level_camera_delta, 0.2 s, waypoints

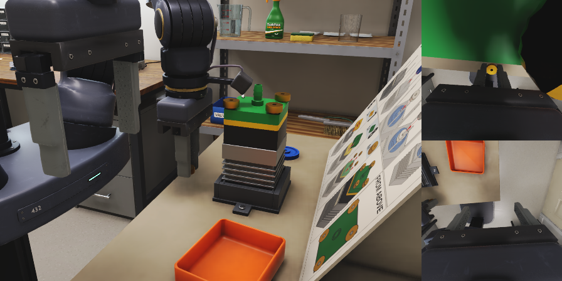R -105 125 320, 0 100 0, -36 0 -93, 96. L -37 263 553, 0 100 0, -34 0 -94, 21. Camera 301, 0 37 93, 100 0 0

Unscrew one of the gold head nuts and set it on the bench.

R500499499500500501500 L500522500499502500513
